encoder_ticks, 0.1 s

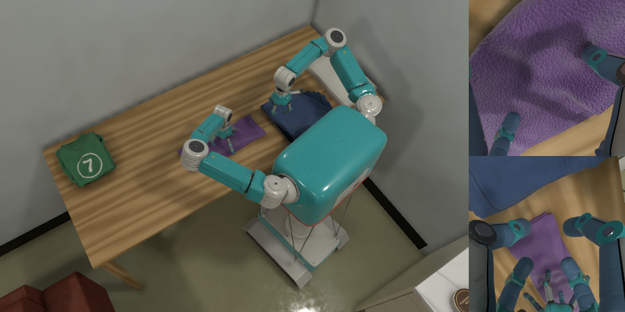R joints 103 43 -69 116 108 -91 -5, 342 -70 980, 1 0 -100, -20 98 0, 42, tips 0 -28 124, 28 0 123, 0 28 123, -28 0 123. L joints 95 48 -96 100 -84 68 -31, 465 155 811, 1 0 -100, -19 -98 0, 82, tips 0 48 123, 93 0 112, 0 -48 123, -91 0 113. Torso joints 353. Base. Camera -245 729 2351, 35 -32 -88, -67 -74 0
3224,2537,1260,3373,3273,1012,1990,42,0,-28,124,28,0,123,0,28,123,-28,0,123,3124,2589,956,3187,1088,2823,1690,82,0,48,123,93,0,112,0,-48,123,-91,0,113,353,0,0,2048

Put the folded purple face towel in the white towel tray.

3224,2537,1260,3373,3273,1012,1989,42,0,-28,124,28,0,124,0,28,123,-28,0,123,3121,2588,954,3184,1086,2820,1689,82,0,48,123,95,0,109,0,-48,123,-97,0,108,353,0,0,2048
